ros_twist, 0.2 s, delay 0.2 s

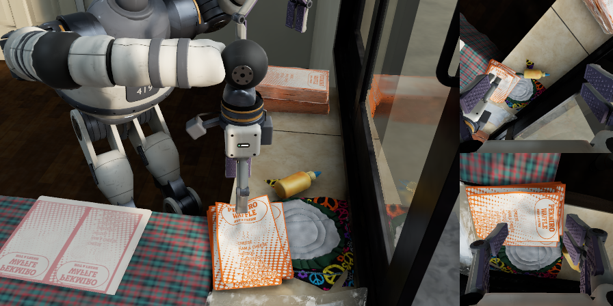R 521 -49 102, 0 0 -100, -83 56 0, 80. L 388 119 286, 0 0 -100, 0 100 0, 120. Camera 969 -414 615, -63 48 -61, 60 80 1

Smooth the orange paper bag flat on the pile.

right_twist: {linear: {x: 0.001, y: -0.002, z: 0.001}, angular: {x: 0.01, y: -0.01, z: 0.01}}
right_gripper: {position: 0.120}
left_twist: {linear: {x: 0.000, y: 0.000, z: 0.000}, angular: {x: 0.00, y: 0.00, z: 0.00}}
left_gripper: {position: 0.120}
